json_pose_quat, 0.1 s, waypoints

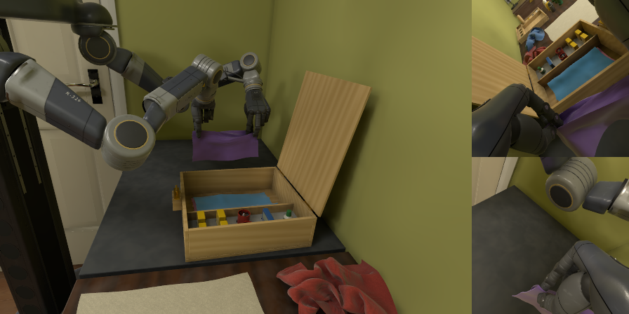R 405 181 181, 0 0 -100, -28 96 0, 2, tips 15 25 124, 19 39 121, 7 45 63, -10 43 56, -22 42 51. L 580 215 181, 0 0 -100, -28 96 0, 0, tips 12 -44 121, 26 -47 124, 6 -63 123, -10 -43 56, -22 -42 51. Base. Camera 581 -658 469, -5 91 -40, 100 8 5
{"right": {"position": [0.405, 0.181, 0.181], "rotation": [0.001, 0.141, -0.990, 0.001], "gripper": 0.002, "thumb": [0.015, 0.025, 0.124], "index": [0.019, 0.039, 0.121], "middle": [0.007, 0.045, 0.063], "ring": [-0.010, 0.043, 0.056], "little": [-0.022, 0.042, 0.051]}, "left": {"position": [0.580, 0.215, 0.181], "rotation": [0.000, -0.140, 0.990, -0.001], "gripper": 0.000, "thumb": [0.012, -0.044, 0.121], "index": [0.026, -0.047, 0.124], "middle": [0.006, -0.063, 0.123], "ring": [-0.010, -0.043, 0.056], "little": [-0.022, -0.042, 0.051]}, "base": [0.000, 0.000, 0.000]}

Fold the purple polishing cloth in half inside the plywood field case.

{"right": {"position": [0.404, 0.181, 0.181], "rotation": [-0.001, 0.142, -0.990, 0.001], "gripper": 0.000, "thumb": [0.017, 0.040, 0.121], "index": [0.020, 0.032, 0.117], "middle": [0.007, 0.044, 0.063], "ring": [-0.010, 0.044, 0.056], "little": [-0.021, 0.041, 0.052]}, "left": {"position": [0.579, 0.215, 0.182], "rotation": [0.001, -0.140, 0.990, -0.001], "thumb": [0.018, -0.058, 0.114], "index": [0.019, -0.035, 0.119], "middle": [0.006, -0.059, 0.122], "little": [-0.021, -0.041, 0.051]}}
